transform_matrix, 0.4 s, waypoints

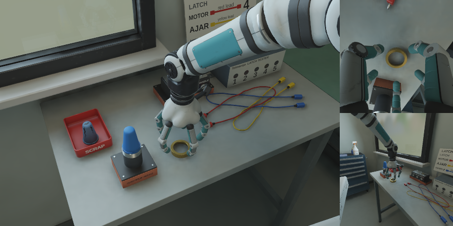R 518 198 54, 0 0 -100, -89 46 0, 90, tips 0 -53 147, 50 -17 147, 31 43 147, -31 43 147, -50 -17 147. Base. Camera -30 404 702, 69 -22 -69, -31 -95 0
matrix: -0.462 -0.887 0.002 0.518 -0.887 0.462 0.004 0.198 -0.004 0.000 -1.000 0.054; gripper: 0.090; thumb: 0.000 -0.053 0.147; index: 0.050 -0.017 0.147; middle: 0.031 0.043 0.147; ring: -0.031 0.043 0.147; little: -0.050 -0.017 0.147
base: 0.000 0.000 0.000

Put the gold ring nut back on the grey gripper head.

matrix: -0.462 -0.887 0.002 0.518 -0.887 0.462 0.004 0.196 -0.005 0.000 -1.000 0.025; gripper: 0.071; thumb: 0.000 -0.042 0.147; index: 0.040 -0.013 0.147; middle: 0.025 0.034 0.147; ring: -0.025 0.034 0.147; little: -0.040 -0.013 0.147
